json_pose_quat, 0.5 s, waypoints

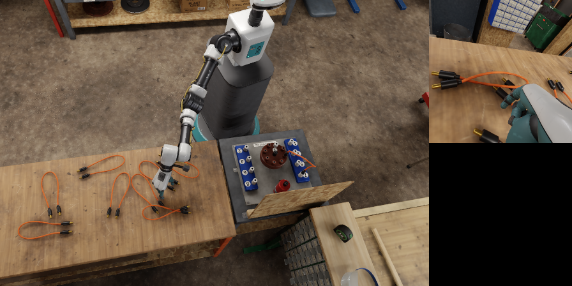R 540 -693 869, 15 11 -98, 56 -83 0, 47, tips 15 4 123, 15 89 124, 6 43 74, -10 40 66, -21 39 60. Base. Camera 1021 -834 2387, -37 27 -89, 43 90 10
{"arm": {"position": [0.540, -0.693, 0.869], "rotation": [0.030, -0.952, -0.292, -0.090], "gripper": 0.047, "thumb": [0.015, 0.004, 0.123], "index": [0.015, 0.089, 0.124], "middle": [0.006, 0.043, 0.074], "ring": [-0.010, 0.040, 0.066], "little": [-0.021, 0.039, 0.060]}, "base": [0.000, 0.000, 0.000]}

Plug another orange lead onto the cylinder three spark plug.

{"arm": {"position": [0.522, -0.669, 0.866], "rotation": [0.030, -0.951, -0.293, -0.091], "thumb": [0.015, 0.005, 0.123], "middle": [0.006, 0.044, 0.074]}}
